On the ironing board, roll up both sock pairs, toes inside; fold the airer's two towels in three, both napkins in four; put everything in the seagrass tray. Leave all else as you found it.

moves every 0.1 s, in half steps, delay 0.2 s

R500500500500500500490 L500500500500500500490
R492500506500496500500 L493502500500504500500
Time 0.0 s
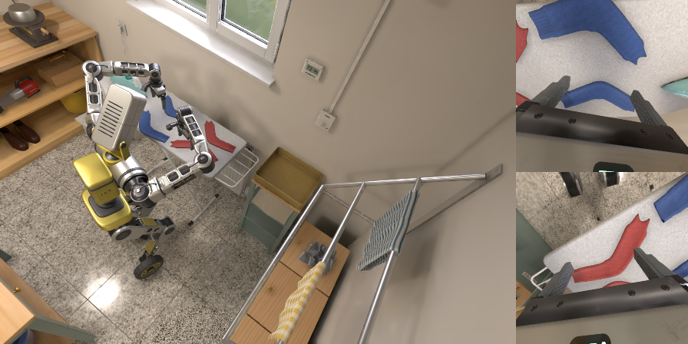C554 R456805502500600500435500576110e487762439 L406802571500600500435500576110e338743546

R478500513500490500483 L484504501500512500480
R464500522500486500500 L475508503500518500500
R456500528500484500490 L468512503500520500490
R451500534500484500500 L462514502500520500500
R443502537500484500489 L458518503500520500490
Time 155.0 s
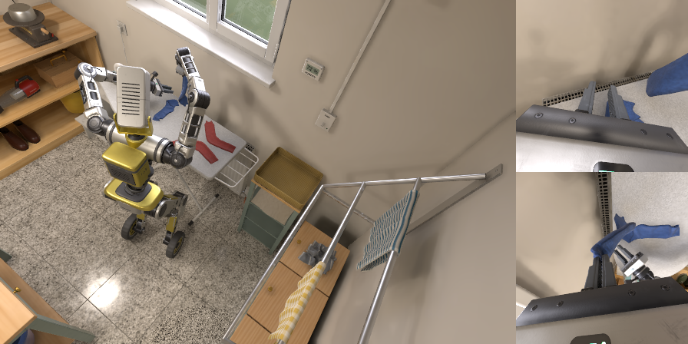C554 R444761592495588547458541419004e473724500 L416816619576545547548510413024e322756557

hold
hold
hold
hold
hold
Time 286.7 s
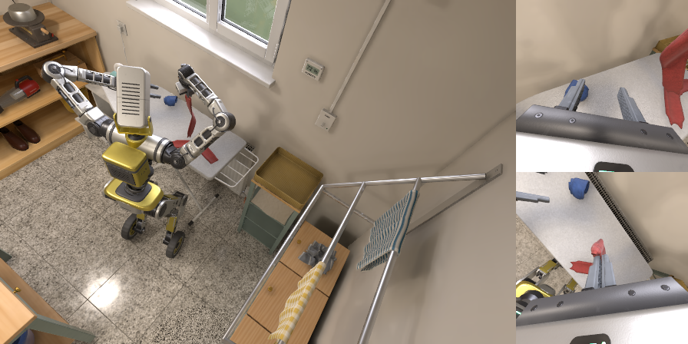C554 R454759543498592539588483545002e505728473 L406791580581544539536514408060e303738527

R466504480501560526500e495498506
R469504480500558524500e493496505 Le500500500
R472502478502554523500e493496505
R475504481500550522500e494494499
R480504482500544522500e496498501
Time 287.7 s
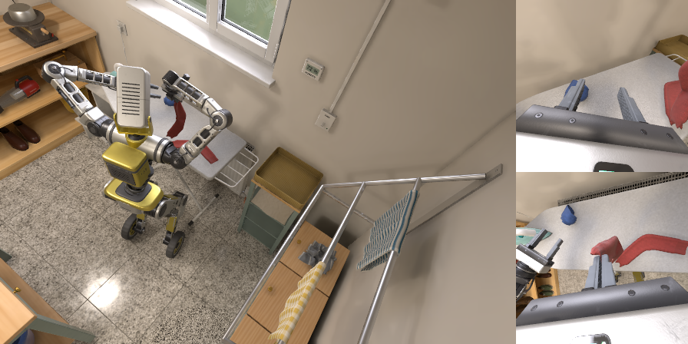C554 R440760533499591542588520457003e501725473 L406791580581544539536514408060e303738527

R500500500500502500500
hold
hold
hold
hold
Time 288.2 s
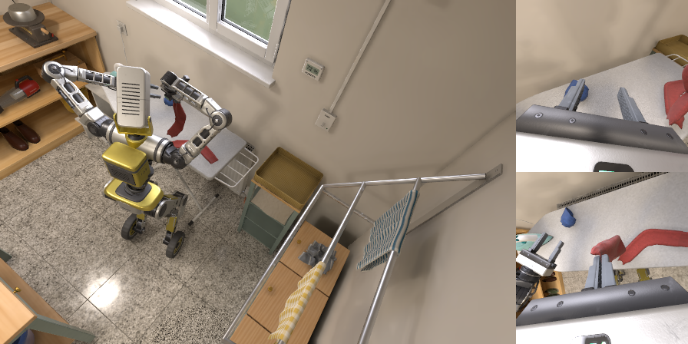C554 R439760532500591542585522453003e501725474 L406791580581544539536514408060e303738527

hold
hold
hold
hold
hold
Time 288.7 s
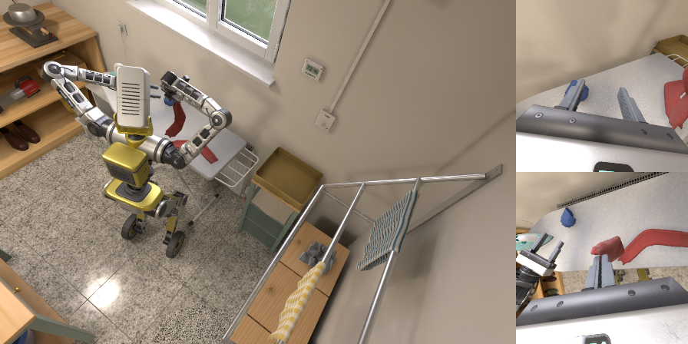C554 R439760533500591542585522453003e501724474 L406791580581544539536514408060e303738527

hold
hold
hold
hold
hold
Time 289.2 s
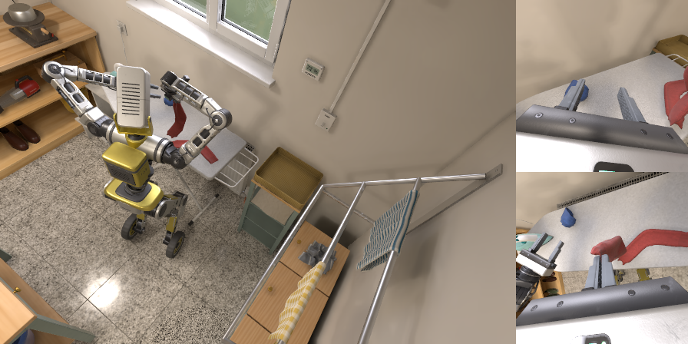C554 R439760533500591542585522453003e501724474 L406791580581544539536514408060e303738527

hold
hold
hold
hold
hold
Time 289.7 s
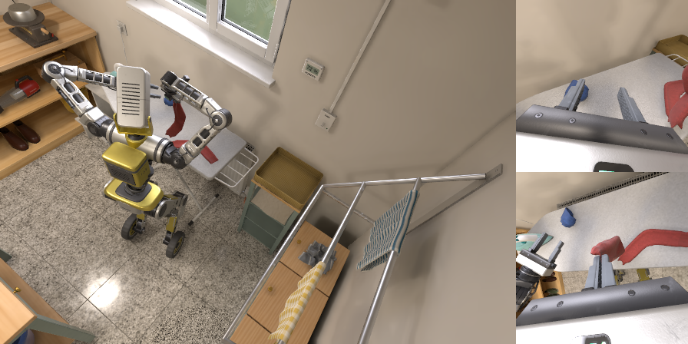C554 R439760533500591542585522453003e501725474 L406791580581544539536514408060e303738527

hold
hold
hold
hold
hold
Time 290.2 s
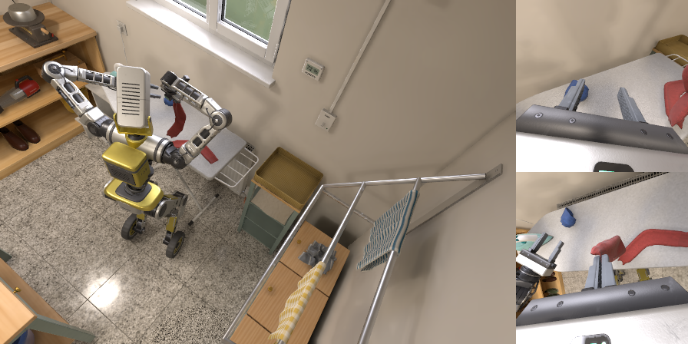C554 R439760533500591542585522453003e501725474 L406791580581544539536514408060e303738527

hold
hold
hold
hold
hold
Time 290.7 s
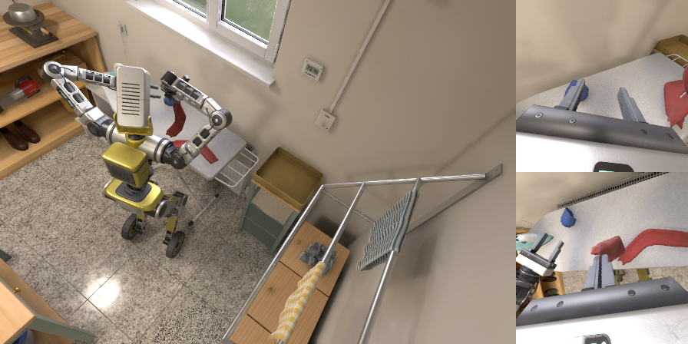C554 R439760533500591542585522453003e501725474 L406791580581544539536514408060e303738527

hold
hold
hold
hold
hold
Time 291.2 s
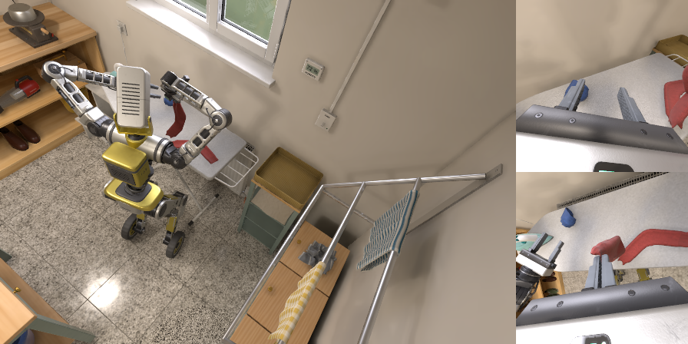C554 R439760533500591542585522453003e501725474 L406791580581544539536514408060e303738527

hold
hold
hold
hold
hold
hold
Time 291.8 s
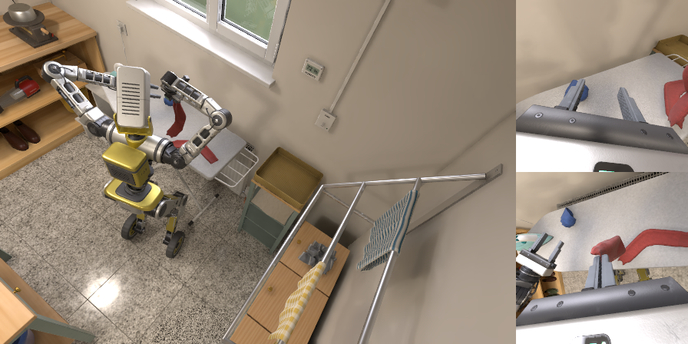C554 R439760533500591542585522453003e501725474 L406791580581544539536514408060e303738527

hold
hold
R499500498500494497500
R499502498499488496500
R497502500499482491500
R496504498499476488500
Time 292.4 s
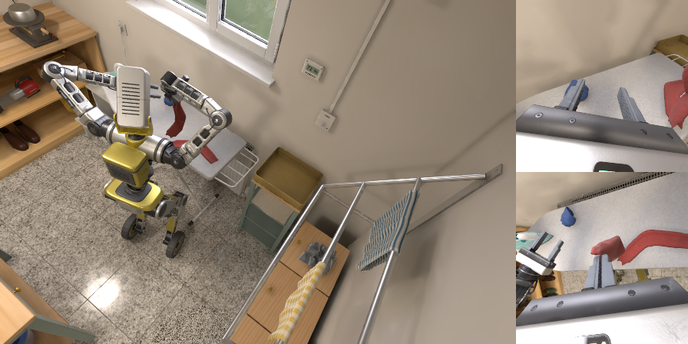C554 R439760532500591542587521455003e501725474 L406791580581544539536514408060e303738527

R493504497499472488500
R495504496499472488500
R496504498498478490500
R498504497498484494500
R506508491498492497500
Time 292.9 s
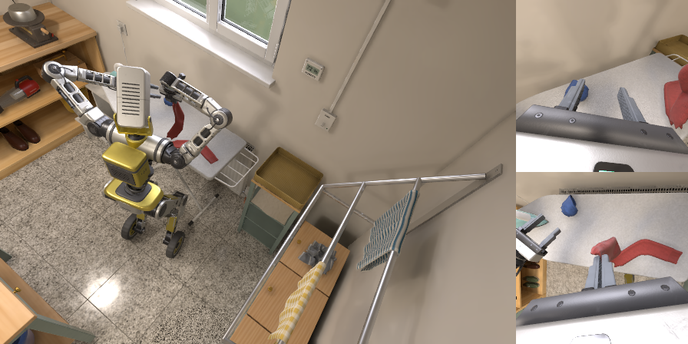C554 R438761532500591541596511476003e501726476 L406791580581544539536514408060e303738527

R517516483
R521520478497500500500
R523520477496502501500
R522522480494504502500
R525524483494506502500
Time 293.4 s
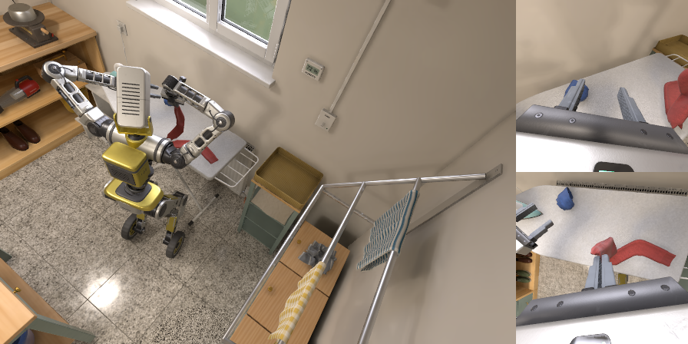C554 R441765528500592539598509480003e504728475 L406791580581544539536514408060e303738527

R527526483496506501500
R527526483497508502500
R527526483495510503500
R527528486493510505500e520516479
R528530488493510505500e520518479
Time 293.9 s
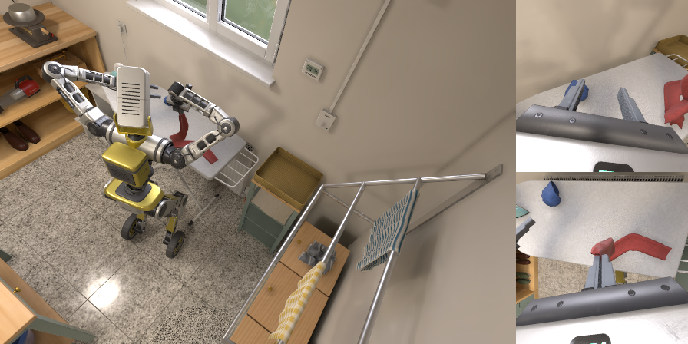C554 R448771523500594535596510474003e510733471 L406791580581544539536514408060e303738527

R530530487495512503500
R530532487495512503500
R527532486492512503500
R527532486492512503500
R528532488494512502500
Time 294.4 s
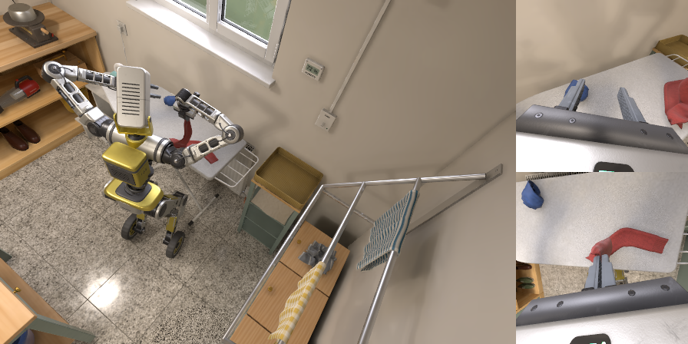C554 R456780520499595530593512464003e516738466 L406791580581544539536514408060e303738527

R528532488495512503500
R527532486495512503500
R527532486492512503500
R525530487494512502500
R515518494
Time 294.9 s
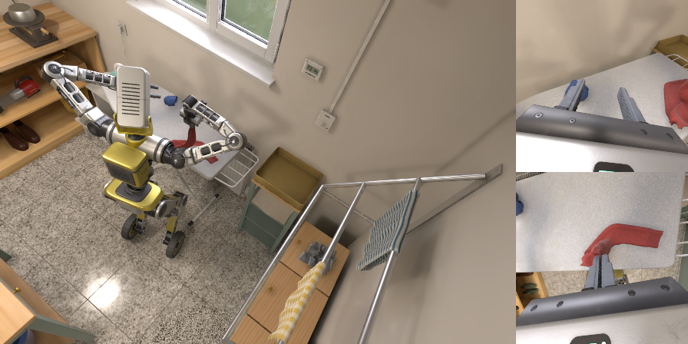C554 R463788516500597525588512453003e521745462 L406791580581544539536514408060e303738527

R505506497
R499500498497500500500
R500500500
R500500500500500500500
R500500500
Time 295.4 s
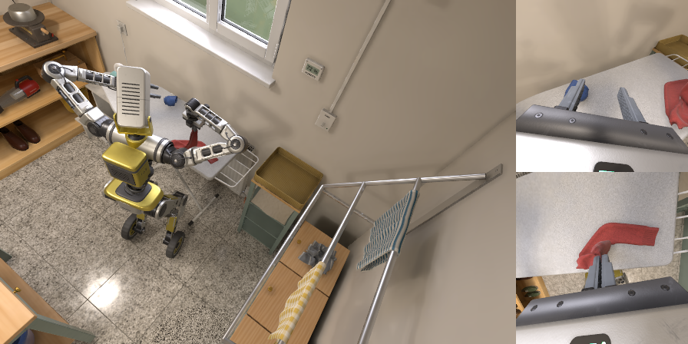C554 R466791515500598522586511449003e523749460 L406791580581544539536514408060e303738527

hold
hold
hold
R515504511499498496500
R529510521500496493500
R534512525499496491500
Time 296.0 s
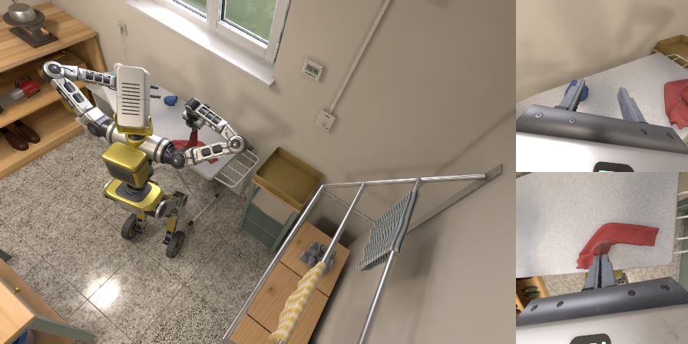C554 R466791515500597522586511450003e523749460 L406791580581544539536514408060e303738527

R534512520499496491500
R533514516500498493500
R534518513499502496500
R533520509498506497500e504510492
R531522503496508498500
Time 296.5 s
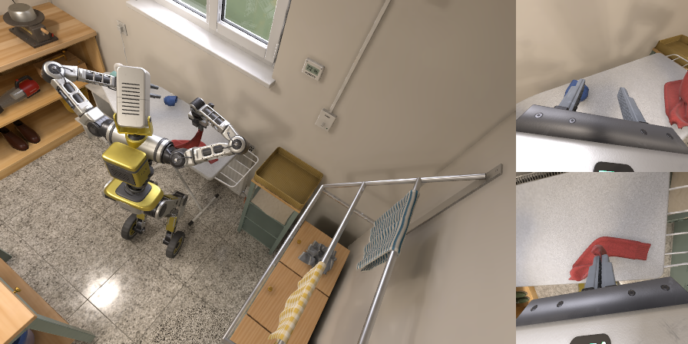C554 R475795521506597522588505452003e525752462 L406791580581544539536514408060e303738527

R530524494496510498500
R529528489496512501500
R527530486496516501500
R525530483495516503500
R521532478493516505500
